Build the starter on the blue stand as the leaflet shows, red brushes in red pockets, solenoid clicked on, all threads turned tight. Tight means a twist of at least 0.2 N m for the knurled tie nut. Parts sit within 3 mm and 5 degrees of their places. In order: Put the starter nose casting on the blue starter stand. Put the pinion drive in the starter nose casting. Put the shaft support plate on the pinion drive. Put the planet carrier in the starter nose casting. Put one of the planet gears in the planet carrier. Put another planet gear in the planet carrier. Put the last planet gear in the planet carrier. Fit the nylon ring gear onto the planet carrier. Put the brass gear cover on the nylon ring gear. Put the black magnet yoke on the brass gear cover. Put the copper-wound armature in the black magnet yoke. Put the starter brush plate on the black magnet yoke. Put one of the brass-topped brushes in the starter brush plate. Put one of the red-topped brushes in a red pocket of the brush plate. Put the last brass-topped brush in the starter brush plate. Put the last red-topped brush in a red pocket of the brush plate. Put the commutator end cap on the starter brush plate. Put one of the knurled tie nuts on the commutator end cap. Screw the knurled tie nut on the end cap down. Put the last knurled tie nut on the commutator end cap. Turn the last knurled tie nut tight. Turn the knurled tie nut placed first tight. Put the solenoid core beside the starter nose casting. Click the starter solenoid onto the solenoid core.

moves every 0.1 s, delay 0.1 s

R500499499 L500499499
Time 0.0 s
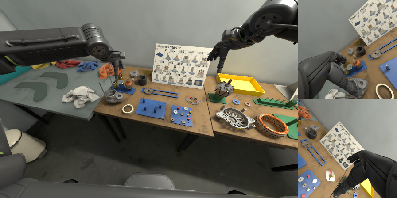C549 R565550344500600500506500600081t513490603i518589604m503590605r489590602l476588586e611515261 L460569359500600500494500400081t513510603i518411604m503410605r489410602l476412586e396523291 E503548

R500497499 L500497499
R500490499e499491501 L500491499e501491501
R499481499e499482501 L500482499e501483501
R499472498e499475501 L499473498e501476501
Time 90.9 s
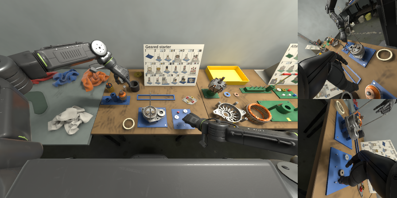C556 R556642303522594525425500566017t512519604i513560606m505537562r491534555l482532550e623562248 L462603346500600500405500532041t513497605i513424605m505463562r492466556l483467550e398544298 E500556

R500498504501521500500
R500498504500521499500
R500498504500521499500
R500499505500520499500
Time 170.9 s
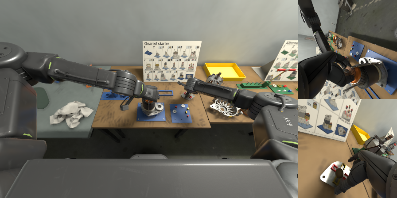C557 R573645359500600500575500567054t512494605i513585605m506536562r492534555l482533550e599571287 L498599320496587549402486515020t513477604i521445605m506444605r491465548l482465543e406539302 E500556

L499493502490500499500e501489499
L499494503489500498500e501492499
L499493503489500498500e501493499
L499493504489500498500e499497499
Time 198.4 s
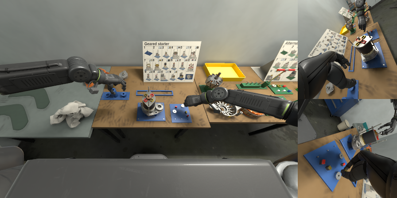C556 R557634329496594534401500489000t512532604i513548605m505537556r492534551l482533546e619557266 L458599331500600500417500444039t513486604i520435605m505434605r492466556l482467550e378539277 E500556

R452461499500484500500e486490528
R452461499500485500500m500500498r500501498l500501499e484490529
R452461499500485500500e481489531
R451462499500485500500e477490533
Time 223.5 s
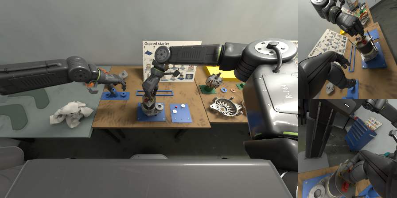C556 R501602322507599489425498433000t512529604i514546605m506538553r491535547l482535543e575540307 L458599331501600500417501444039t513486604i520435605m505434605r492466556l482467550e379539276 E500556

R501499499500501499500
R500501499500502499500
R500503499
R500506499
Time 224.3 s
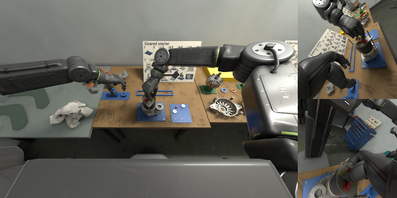C556 R501604322508599489424499435000t512530604i514546605m506538553r491535547l482535543e574541307 L458599331501600500417501444039t513486604i520435605m505434605r492466556l482467550e379539276 E500556

hold
hold
Rt502510496i502489496
Rt501505498i501495498
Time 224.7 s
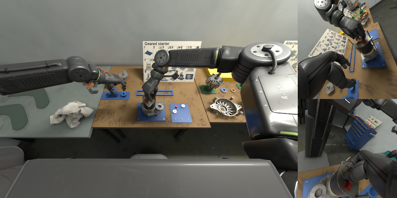C556 R501606322508599489424499435000t513530604i514547605m506538553r491536547l482535543e574542308 L458599331501600500417501444039t513486604i520435605m505434605r492466556l482467550e379539276 E500556

Rt500499500i500501500
hold
R501500499t500499500i499502500
Rt500498500i499502500
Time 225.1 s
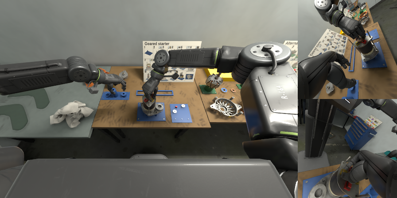C556 R501606322508599489424499435002t513528604i514548605m506538553r491536547l482535543e574542308 L458599331501600500417501444039t513486604i520435605m505434605r492466556l482467550e379539276 E500556

R500499499t500497500i499504500
R500497499t500497500
R500488499i500504500e499493500
R501478498t500501500i500503500m500500502r500500501l500499502e500486499
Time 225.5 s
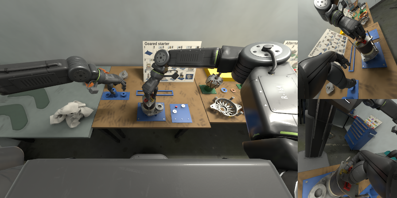C556 R501605322508599489424499435007t513525604i513551605m506538553r491536547l482535543e574542308 L458599331501600500417501444039t513486604i520435605m505434605r492466556l482467550e379539276 E500556

R503472499t500501500m500499506r500498505l500499503
R505472500500502500500t500500501m500499504r500499504l501498504
R509481501500508500500m500499506r500497504l501499504
R512494502499515500500t500499500m499501503r500498503l501499503
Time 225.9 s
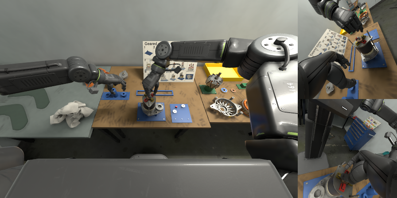C556 R502596322508599489423499436007t513526604i513554605m506537557r491535551l482533546e575537307 L458599331501600500417501444039t513486604i520435605m505434605r492466556l482467550e379539276 E500556

R513503502499520500500m499501503r500499503l500500503
R514508503499522500500m500500502e522499490
R513509502500522500500
R513509502500522500500r500500501
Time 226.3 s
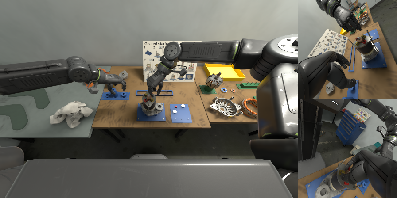C556 R506597323505599487410499456008t513525604i513554605m505537561r491533554l482533550e583536303 L458599331501600500417501444039t513486604i520435605m505434605r492466556l482467550e379539276 E500556

R512509502500522500500m500500501
R513509502500522500500r500501501
R513509502500522500500e518497488
R512509502500521500500e515495489
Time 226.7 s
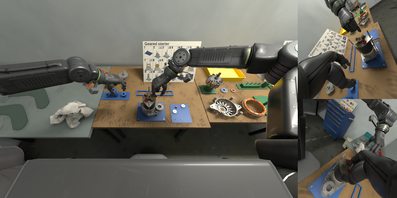C556 R510601324502599486402499482008t513525604i513554605m505537562r491534555l482533550e590536299 L458599331501600500417501444039t513486604i520435605m505434605r492466556l482467550e379539276 E500556

R512509502500521500500e514494489
R512509502500522500500e512495490
R512509502500522500500e511493490
R512509501500522500500
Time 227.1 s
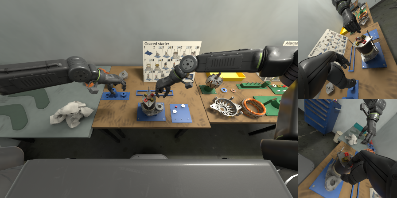C556 R514604326498599485400499509008t513525604i513554605m505537562r491534555l482533550e596534295 L458599331501600500417501444039t513486604i520435605m505434605r492466556l482467550e379539276 E500556

R513509502500522500500
R513509502500522500500e509494491
R512510502500522500500e507496493
R512510501500522500500e505495494
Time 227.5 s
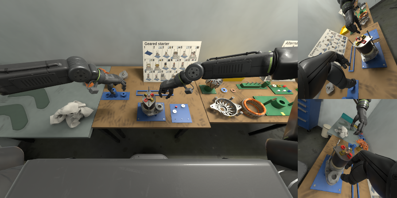C556 R519608327494599486406499535008t513525604i513554605m505537562r491534555l482533550e599531291 L458599331501600500417501444039t513486604i520435605m505434605r492466556l482467550e379539276 E500556

R512510502500522500500e503492495
R513509501499521500500e501492496
R513510501499521500500e507501494
R513510501499521500500e513516492
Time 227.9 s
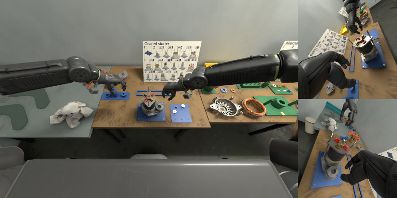C556 R523612328490599488419499559008t513525604i513554605m505537562r491534555l482533550e601528289 L458599331500600500417501444039t513486604i520435605m505434605r492466556l482467550e379539276 E500556

R513511502500522500500e520531488
R514511503500523500500e521537486
R514511503501523500500e517534487
R514511503501523500500
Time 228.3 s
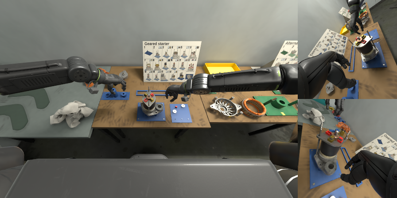C556 R527616329487599490437500578008t513525604i513554605m505537562r491534555l482533550e606537285 L458599331500600500417501444039t513486604i520435605m505434605r492466556l482467550e378539276 E500556

R514511503501522500500
R514511503500522501500
R514511502500522501500
R514511502500522501500
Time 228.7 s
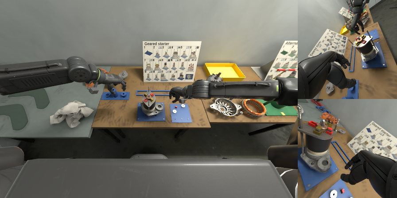C556 R532620330485599494461500592008t513525604i513554605m505537562r491534555l482533550e611546281 L458599331500600500417501444039t513486604i520435605m505434605r492466556l482467550e379539276 E500556

R514511502501522500500
R513511502500522500500
R513511502500522500500
R512512502500522500500e496510504
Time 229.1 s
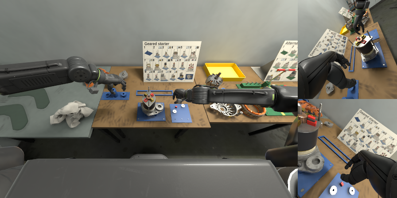C556 R537624331483598498487500599008t513525604i513554605m505537562r491534555l482533550e612551279 L458599331500600500417501444039t513486604i520435605m505434605r492466556l482467550e378539276 E500556

R512513501500522500500e495510505
R511513501500522500500e495509506
R510514501500522500500
R509515501500521500500
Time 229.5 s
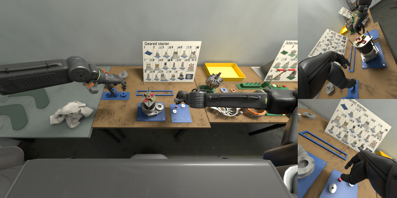C556 R541628332482598502515500599008t513525604i513554605m505537562r491534555l482533550e611555280 L458599331500600500417501444039t513486604i520435605m505434605r492466556l482467550e378539276 E500556

R510521502500514499500
R510527502500507499500
R507527501
R504523500
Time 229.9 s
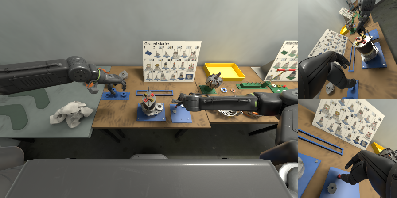C556 R545636333483599505530500595008t513525604i513554605m505537562r491534555l482533550e609560282 L458599331500600500417501444039t513486604i520435605m505434605r492466556l482467550e379539276 E500556

R502515499
R500509498
R500504499
hold
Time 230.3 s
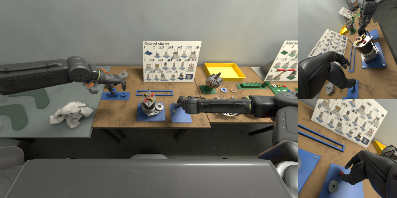C556 R545642333484599505530500595008t513525604i513554605m505537562r491534555l482533550e608563282 L458599331500600500417501444039t513486604i520435605m505434605r492466556l482467550e378539276 E500556

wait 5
R499499499
hold
hold
hold
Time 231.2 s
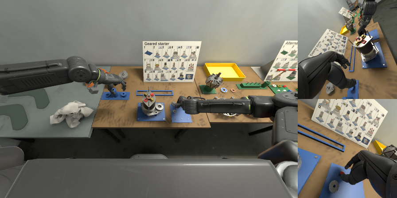C556 R545642333484599505530500595008t513525604i513554605m505537562r491534555l482533550e607564282 L458599331500600500417501444039t513486604i520435605m505434605r492466556l482467550e378539276 E500556

R500504500501499501500t500501500i500499500
R500508500501497501500t500504499i500496499e498501502
R500510500t500501500i500499500
R500509500t500503499i500497499
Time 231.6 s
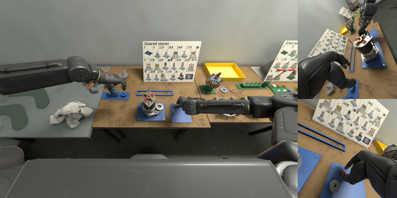C556 R545644334483598505528500596005t513527604i513552605m505537562r491534555l482533550e607564282 L458599331500600500417501444039t513486604i520435605m505434605r492466556l482467550e378539277 E500556

Rt500499501i500501501
Rt500503499i500497499
R501500500t500507498i501492498m500500498r500500498l501500498
Rt500499500i500501500m500500501r500499500l501500500
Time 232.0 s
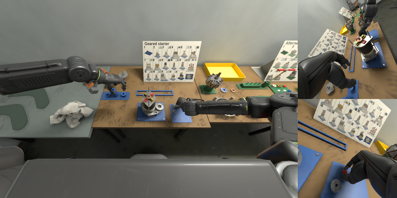C556 R545646334483598505528500596003t513528604i513550605m505537562r491534555l482533550e607565283 L458599331500600500417501444039t513486604i520435605m505434605r492466556l482467550e378539276 E500556

Rr500500501
R500500499i500502501l500500501
R500500498500500499500t500504499i500495499m500500499r500501500
Rt501510497i502489496m500500497r500500497l500500498
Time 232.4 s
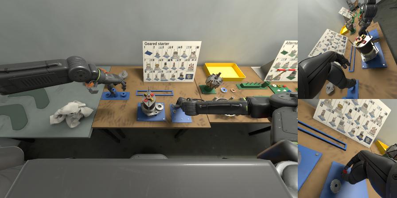C556 R545646334483598505528500596005t513527604i513551605m505537563r492534556l482533550e607565283 L458599331500600500417501444039t513486604i520435605m505434605r492466556l482467550e378539276 E500556

R500500498t500502501i500498501m500499500r500499500l500499500
Rt500499501i500501501m500500501r500500501
Rt500504499i500496499m499500500r500500501l501500500
R500498499t501510496i501490495m500500497r500500498l501501498
